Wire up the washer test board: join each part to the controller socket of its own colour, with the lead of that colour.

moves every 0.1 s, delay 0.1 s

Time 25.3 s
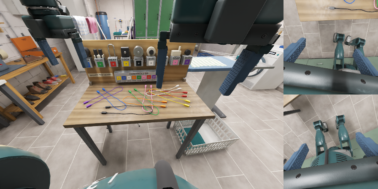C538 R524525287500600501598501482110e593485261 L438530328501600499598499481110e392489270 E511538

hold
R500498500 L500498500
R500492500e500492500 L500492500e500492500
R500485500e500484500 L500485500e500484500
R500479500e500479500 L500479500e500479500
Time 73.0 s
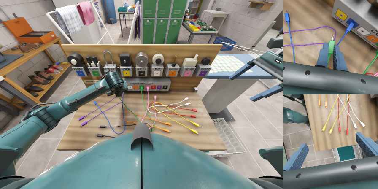C549 R599565316456590501500500600110e633542246 L460610349482586547593500536012e406579288 E500549

L458477510500511500500
L458478510500510500500
L459478511500510500500
L461479512500510500500
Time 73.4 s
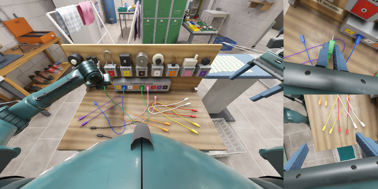C549 R599565316456590501501500600110e633542246 L441600354490586549598500520012e389569281 E500549

L467484513500510501500
L476491515500509501500
L485497517501506500500
L493502516501504500500
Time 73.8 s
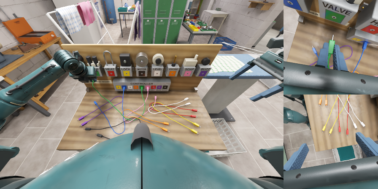C549 R599565316456590501501500600110e633542246 L427593360497586550600500505012e382562275 E500549

L498503512500503500500
L500503508500502500500
hold
L500501501
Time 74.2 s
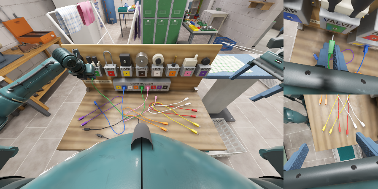C549 R599565316456590501501500600110e633542246 L425594365500586551600500500012e383562277 E500549

hold
hold
hold
hold
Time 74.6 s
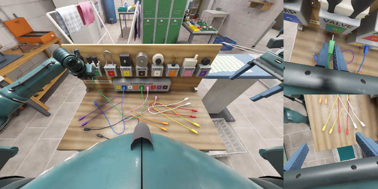C549 R599565316456590501500500600110e633542246 L425594366500586551600500500012e383563277 E500549

hold
L501500503
L502501505500501500500
L501501506
L500500505
L500499505
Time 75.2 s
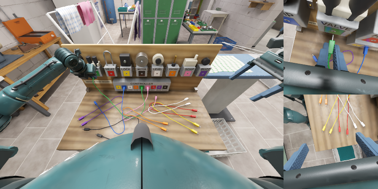C549 R599565316456590501500500600110e633542246 L425595367500586551600500499012e384563278 E500549

L500499506
L500500506
L500500506
L500500506
